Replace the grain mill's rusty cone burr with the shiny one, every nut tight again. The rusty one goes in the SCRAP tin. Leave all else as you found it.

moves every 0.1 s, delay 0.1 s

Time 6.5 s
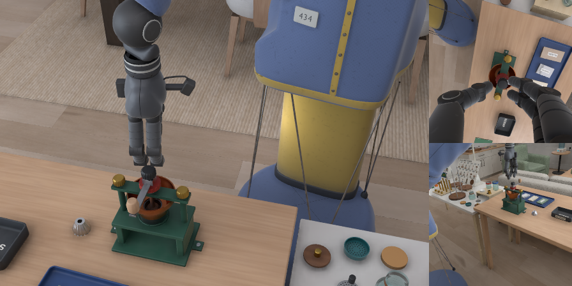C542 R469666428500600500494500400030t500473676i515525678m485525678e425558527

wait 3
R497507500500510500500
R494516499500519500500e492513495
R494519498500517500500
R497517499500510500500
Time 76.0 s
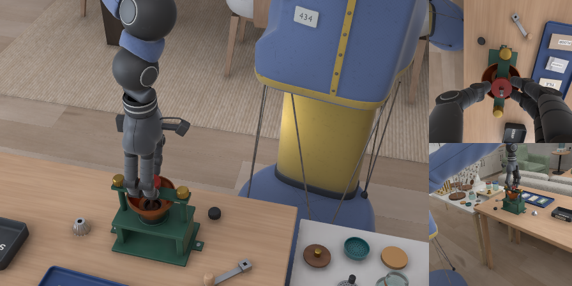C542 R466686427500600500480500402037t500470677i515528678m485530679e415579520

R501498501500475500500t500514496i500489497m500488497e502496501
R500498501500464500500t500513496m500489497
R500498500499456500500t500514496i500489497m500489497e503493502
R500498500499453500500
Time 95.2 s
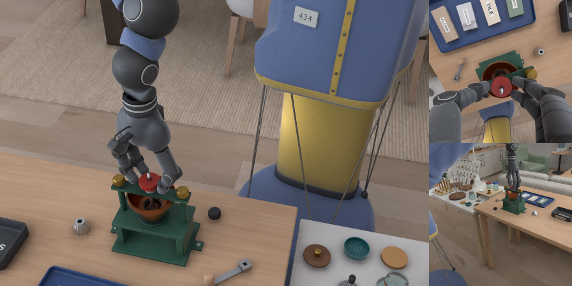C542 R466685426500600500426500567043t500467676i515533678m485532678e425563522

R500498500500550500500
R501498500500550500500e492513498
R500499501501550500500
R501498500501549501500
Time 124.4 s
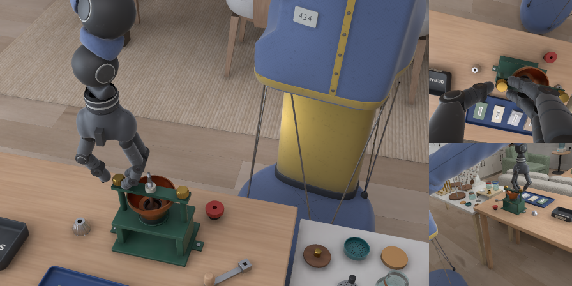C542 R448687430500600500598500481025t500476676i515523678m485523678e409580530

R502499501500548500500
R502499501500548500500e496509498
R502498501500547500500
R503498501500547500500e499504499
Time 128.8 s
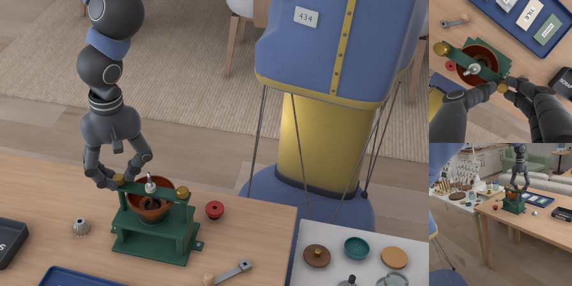C542 R450688431500600500405500469014t500481675i515518677m485517677e427555530

hold
Rt500508497
Rt500504499i500497499m500496499
Rt500499500i500501500m500501500e493508499
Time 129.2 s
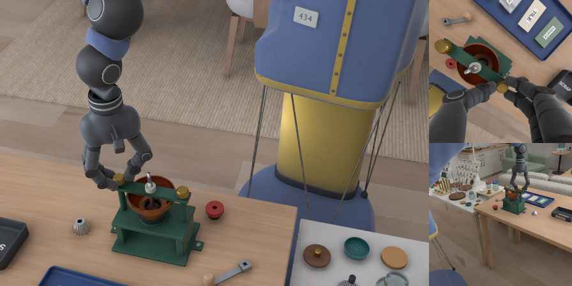C542 R450688431500600500405500468014t500481675i515517677m485517677e427555530

Rt500499500i500502500m500502500
R501497501500501500500t500497500i500503500m500503500
R502496501500508500500
R502497500500519500500
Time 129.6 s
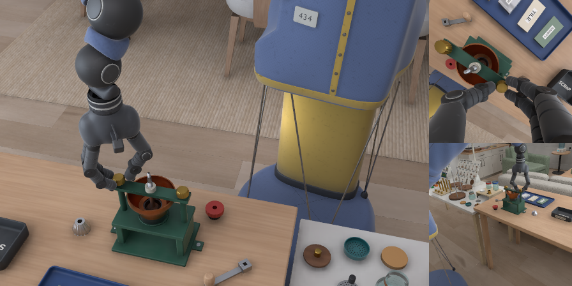C542 R450687431500600500404500473020t500478676i515520677m485521678e425557530

R502498499500532500500t500501500
R501499499500542500500
R501499499500548501500
R501499499500550501500e491514497
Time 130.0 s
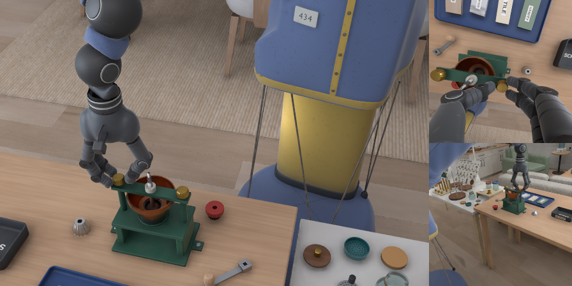C542 R450687430500600500405500531020t500479676i515521677m485521678e421562530

R501498499500550500500t500499500i500501500m500501500
R501498500500550500500e491514498
R500499500500550500500
R500499500500550500500t500499500e493512498
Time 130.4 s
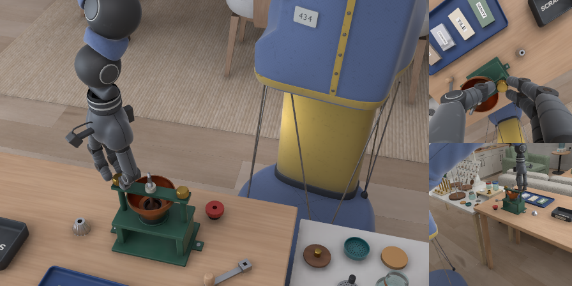C542 R450687430500600500444500583021t500478676i515522677m485522678e418566530

R500499500500550500500t500498500i500501500m500501500
R501498500500550500500
R500499500500549500500e493513497
R499499501501549500500
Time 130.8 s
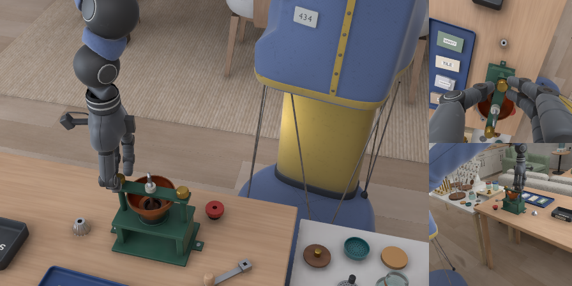C542 R449687430500600500515500599024t500476676i515522678m485523678e415571530

R500498501500548500500t500499501i500501501
R500499501500548500500e494512499
R501499501500548500500
R501498501500548500500
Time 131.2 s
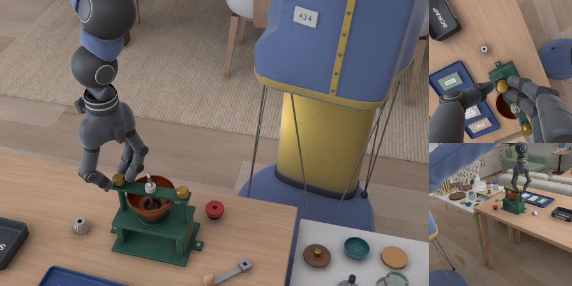C542 R449687430500600500583500556026t500475677i515524678m485523678e411577530

R501498502501548500500e495510499
R500499502501548500500
R502498502500548501500
R502499502500548501500e495509499
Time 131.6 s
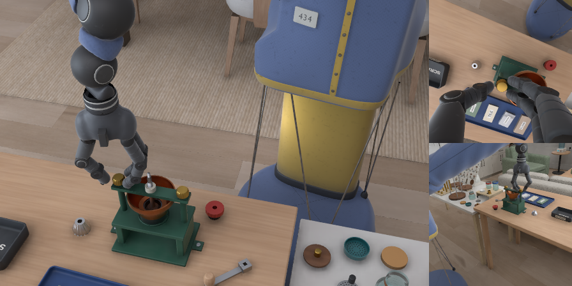C542 R448687430500600500600500497026t500475677i515524678m485523678e410579530

R502499502500547500500
R502499502500548500500e496509499
R502499502500547500500
R502498501500546500500
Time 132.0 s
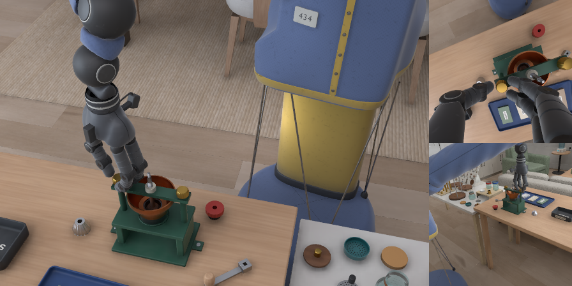C542 R449687431500600500567500425026t500475677i515524678m485523678e407584530

R502498501500544500500e498505499
R502499501500545500500e501498500
R503498501500546500500
R503499501500544500500t500505500i500494500m500495500e499503499
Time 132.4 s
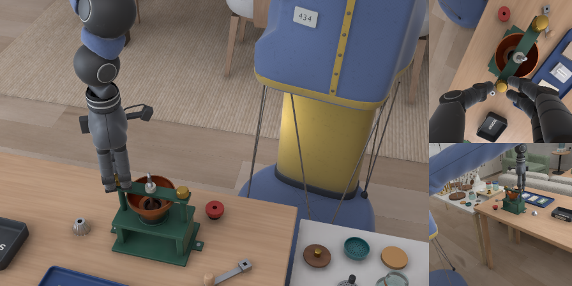C542 R449687431500600500505500400026t500475677i515524678m485523678e407585529

R502500501500537500500e501499499
R502499500500526500500t500505500i500494500
R502499500500513500500t500502499i500498499m500499500
R501499501500500500500t500505498i500496498m500497499
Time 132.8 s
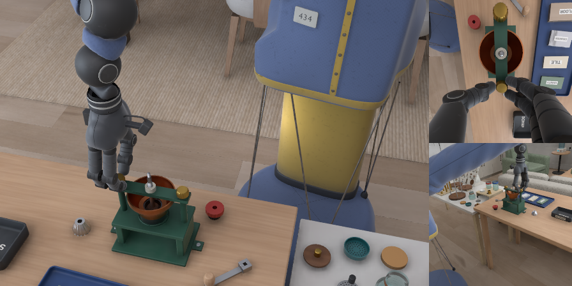C542 R450687431500600500465500406017t500479677i515519679m485519678e407584529

R501499501500486500500t500509496i500493497m500493497
R501499501500473500500t500510496e501497501
R500498500500461500500t500507498i500494498m500494498
R500498500500454500500t500508497i500493498e502494501
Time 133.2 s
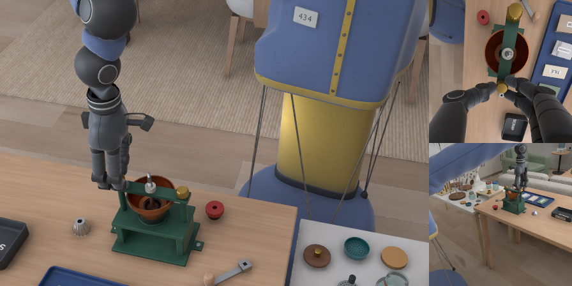C542 R449688431500600500501500400014t500481676i515518678m485518677e408583529

R500498500500453500500t500509497m500493498
R500498500500452500500t500510496i500492497e503493501
R500498499500452500500
R500498499499452500500t500510496m500493497e504493500
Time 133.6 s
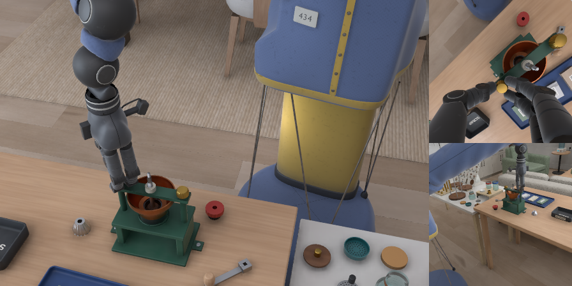C542 R449688431500600500560500420014t500481676i515517678m485518677e409580530

R500498499499452500500
R501497499500452500500e505492499
R501498499500452500500
R501498498499452500500e505492499
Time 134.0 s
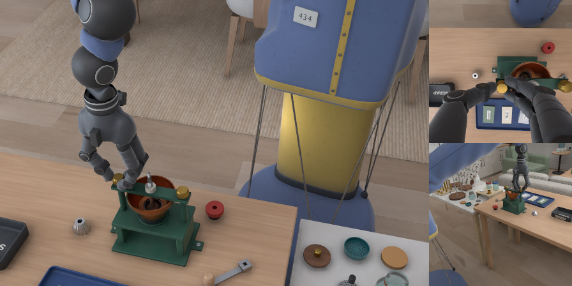C542 R448688430500600500599500488014t500481676i515517678m485518677e412576530

R501498499499452500500
R502497499500452501500
R502498499500452500500e507491497
R503498499500453500500
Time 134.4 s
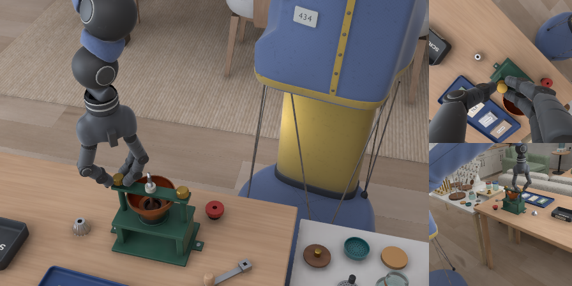C542 R449688430500600500587500549014t500482676i515518678m485518677e414573529

R503497499499452500500e507490499
R503498499499451500500
R503498500500451500500
R503497500500451500500e508490499
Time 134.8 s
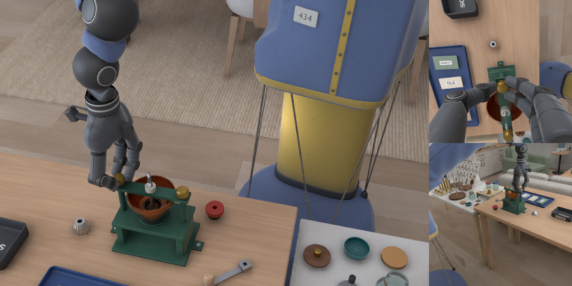C542 R449688430500600500524500597014t500482676i515518678m485518677e418567529

R503498500500450500500
R503497501499449500500e509488500
R503498501499450500500
R503498502500450500500
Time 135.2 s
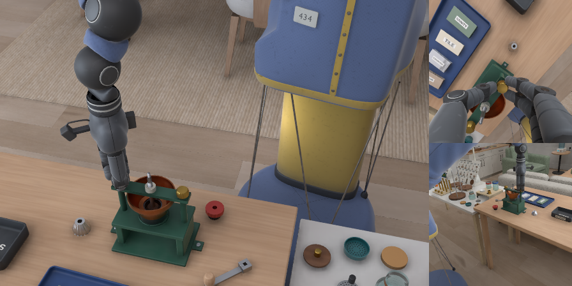C542 R450688430500600500451500587014t500482675i515518678m485518677e422561529

R502497502500450500500e510489499
R502498502500450500500
R502498502500450500500
R501498502500450500500e511488499
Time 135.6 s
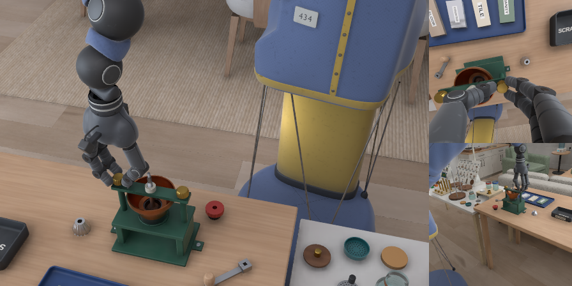C542 R450687430500600500405500530014t500482675i515518678m485518677e427555529

R501498502500453500500
R501497502500461500500e496504500
R501498501500472500500e485516501
R501498501500486499500
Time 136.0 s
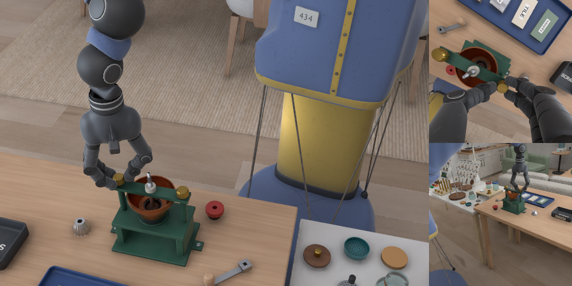C542 R450688431500600500404500472014t500481676i515518678m485518677e427555530

R501497501500496500500
hold
hold
R502498500t500506498i500494499m500495499e495507498
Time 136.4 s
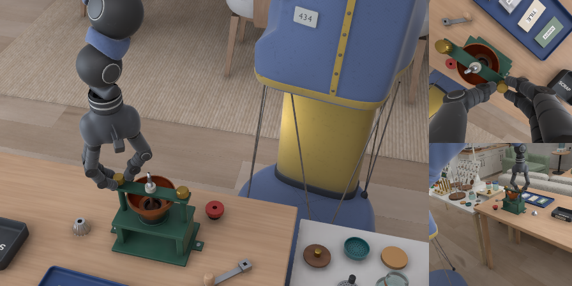C542 R450687431500600500405500469014t500481676i515518678m485518677e426555530

R502498500500501500500t500501500i500499500m500499500e492510498
Rt500499500i500501500m500501500e494508499
R501497500500503500500t500497500i500502500m500502500
R501497500500512500500i500503499m500503499
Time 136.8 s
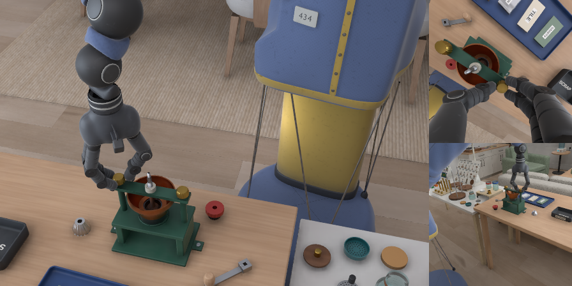C542 R450687431500600500405500470017t500480676i515519678m485519678e424558530

R502498500500523500500
R502499500500536500500t500499500
R501498499500545501500e491513497
R500499499500549500500
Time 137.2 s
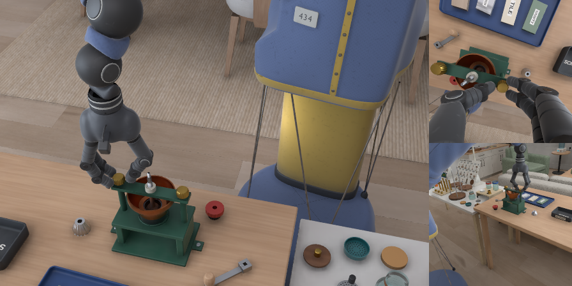C542 R450687430500600500402500520021t500478676i515521677m485522677e421562530

R501498499500550500500t500499500i500501501m500500501e492513497
R501499500501550500500
R501499499500550500500t500498500m500501501
R500499499500550501500i500501500e491514498
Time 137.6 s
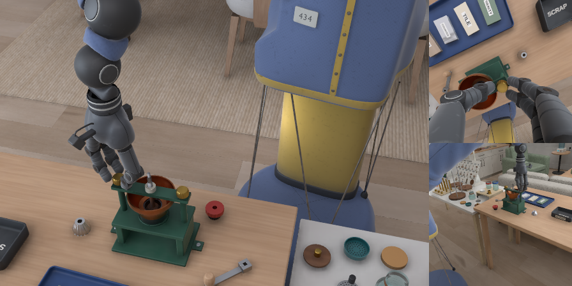C542 R450687430500600500435500576023t500477676i515522678m485522677e418566529

R500499500500550500500
R501498500500550500500e493512498
R500498501500550500500
R500498501500550500500e494512498
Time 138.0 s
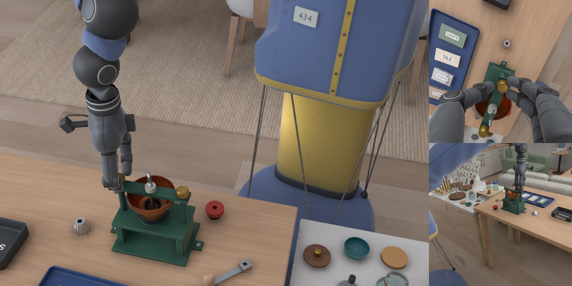C542 R449687429500600500514500599025t500476676i515523678m485522678e414572530

R500499501500549500500
R500499501501549500500
R500499501501548500500e495510497
R500498501500548501500
